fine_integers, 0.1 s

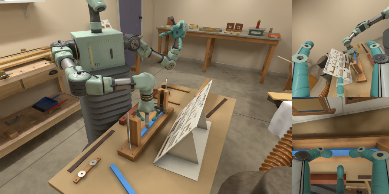R 507 75 70, -1 5 -100, -5 -100 -5, 46, tips 0 -30 133, 28 16 133, -26 15 133. L 265 395 428, 63 -78 -7, -78 -63 -1, 142, tips 0 82 147, 71 -41 147, -71 -41 147. Base. Camera 1142 -307 651, -75 43 -50, 50 87 0
50698,7508,7033,-30860,842,110,4579,0,-3038,13257,2755,1588,13277,-2637,1532,13272,26542,39481,42808,17545,-8535,16474,14210,0,8201,14657,7110,-4105,14652,-7109,-4105,14653,0,0,0

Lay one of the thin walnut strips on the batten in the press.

49220,5355,11622,-29924,2595,-2055,4506,0,-2985,13305,2639,1502,13270,-2660,1539,13264,26504,39464,42825,17555,-8548,16476,14210,0,8202,14656,7110,-4105,14652,-7110,-4105,14652,2,2,-3
